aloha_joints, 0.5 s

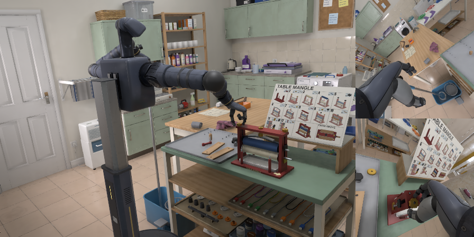R joints 46 86 -69 124 35 -68 90, 438 -429 232, 1 0 -100, 81 -59 1, 21, tips 14 21 124, 15 72 125, 6 44 74, -10 41 65, -21 39 59. L joints 78 84 -42 128 86 -93 42, 410 345 512, 0 1 -100, -100 0 0, 75, tips 15 -2 125, 24 -92 125, 6 -92 126, -10 -40 66, -21 -40 59. Torso joints 904. Base. Camera -815 -1355 701, 63 73 -26, 74 -67 -8
[1.370, 1.464, -0.724, 2.236, 1.506, -1.625, 0.729, 0.78, 0.015, -0.002, 0.125, 0.024, -0.092, 0.125, 0.006, -0.092, 0.126, -0.010, -0.040, 0.066, -0.021, -0.040, 0.059, 0.800, 1.507, -1.196, 2.167, 0.614, -1.180, 1.565, 0.22, 0.014, 0.021, 0.124, 0.015, 0.072, 0.125, 0.006, 0.044, 0.074, -0.010, 0.041, 0.065, -0.021, 0.039, 0.059, 0.904, 0.000, 0.000, 0.000]

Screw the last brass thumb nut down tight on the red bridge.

[1.370, 1.463, -0.724, 2.236, 1.506, -1.625, 0.729, 0.78, 0.015, -0.002, 0.125, 0.024, -0.092, 0.125, 0.006, -0.092, 0.126, -0.010, -0.040, 0.066, -0.021, -0.040, 0.059, 0.775, 1.610, -1.198, 2.124, 0.733, -0.835, 1.148, 0.22, 0.014, 0.022, 0.124, 0.015, 0.072, 0.125, 0.006, 0.043, 0.074, -0.010, 0.040, 0.066, -0.021, 0.039, 0.059, 0.904, 0.000, 0.000, 0.000]
